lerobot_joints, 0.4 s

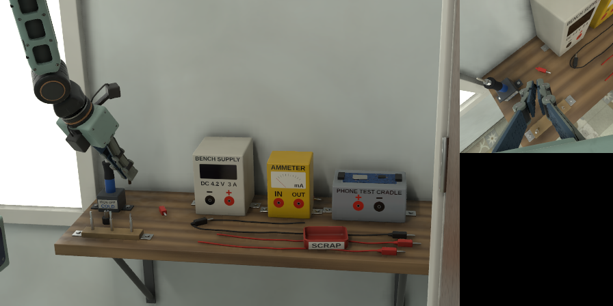R joints 9 37 10 119 -123 20 -43, 600 -60 123, 55 -21 -81, -35 -94 1, 6. Torso joints 413. Base. Camera -754 -712 664, 90 28 -33, 29 -96 -4
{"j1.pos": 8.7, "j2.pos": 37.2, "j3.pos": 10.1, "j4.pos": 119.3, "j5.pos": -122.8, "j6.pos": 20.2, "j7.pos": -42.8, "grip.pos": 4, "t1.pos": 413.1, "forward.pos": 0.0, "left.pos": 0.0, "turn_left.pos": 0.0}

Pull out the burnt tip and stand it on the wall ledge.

{"j1.pos": 13.8, "j2.pos": 49.5, "j3.pos": 15.7, "j4.pos": 116.8, "j5.pos": -136.3, "j6.pos": 29.2, "j7.pos": -33.2, "grip.pos": 0, "t1.pos": 413.2, "forward.pos": -0.2, "left.pos": 0.1, "turn_left.pos": 0.0}
